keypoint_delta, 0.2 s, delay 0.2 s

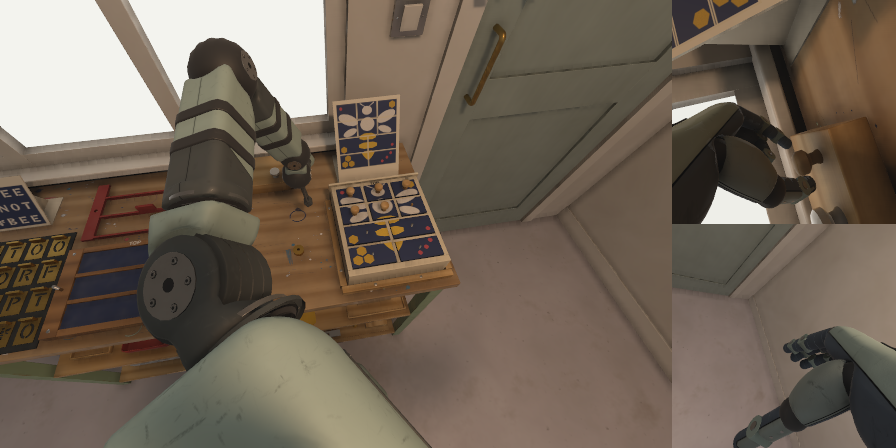R 519 356 -71, 0 100 0, 73 0 69, 81, tips 13 -10 103, 18 89 104, 3 90 105, -11 90 102. L -125 646 598, -56 72 42, -60 0 -80, 21, tips 12 -16 104, 13 -63 106, 6 -36 62, -8 -34 55. Base. Head 47 58. Camera 715, 0 85 52, 100 0 0

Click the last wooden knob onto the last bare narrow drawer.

R500500499500500501500500501 L515455489497501496503501503t500500500i500500500m500500499r500500500 B500500500 E500500
